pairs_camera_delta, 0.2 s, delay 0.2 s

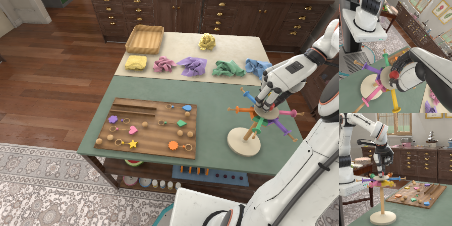R 398 -32 662, -1 61 79, -95 24 -19, 25, tips 22 42 176, 34 88 178, 9 89 177, -14 61 80, -31 59 72. Base. Camera 1588, 0 -62 -79

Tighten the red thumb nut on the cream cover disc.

position x=+0 y=-1 z=-1 rotation rx=+0.2 ry=-1.2 rz=-1.5 grip=+3 thumb thumb_x=+0 thumb_y=-2 thumb_z=+0 index index_x=+0 index_y=+1 index_z=+0 middle middle_x=+0 middle_y=+1 middle_z=+0 ring ring_x=+0 ring_y=+0 ring_z=+0 little little_x=+1 little_y=+0 little_z=+1 | base forward=+0 left=+0 turn_left=+0.0
